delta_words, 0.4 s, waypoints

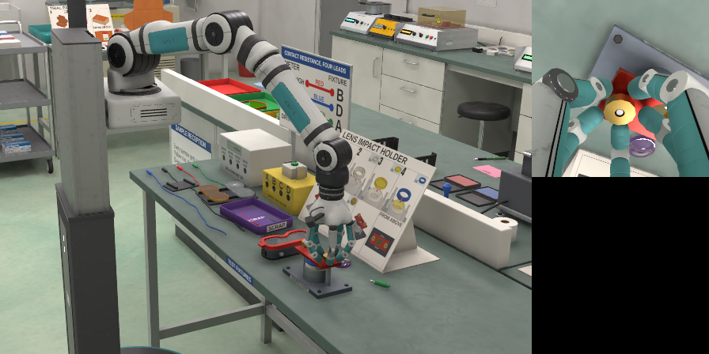R 163 768 1690, 0 100 0, -6 0 100, 34, tips 0 -25 147, 23 -8 147, 15 20 147, -15 20 147, -23 -7 147. Base. Camera 861, 1 32 95, 100 -2 0

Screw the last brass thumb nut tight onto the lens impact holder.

R right 1 ccw 32t500499500i500499500m500500500r500500500l500500500 B500500500
